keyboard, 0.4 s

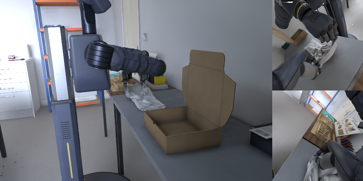R -88 334 1449, 0 100 -1, -19 1 98, 0, tips 14 45 121, 17 53 123, 7 45 63, -10 43 56, -22 42 51. L 32 340 1510, 0 100 0, 9 0 100, 0, tips 15 -39 123, 17 -53 124, 7 -45 63, -10 -43 56, -22 -42 51. Base. Camera 433, -1 25 97, 100 4 0

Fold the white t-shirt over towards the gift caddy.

R> a1 f26 w8 L> a6 f38 w20 q4
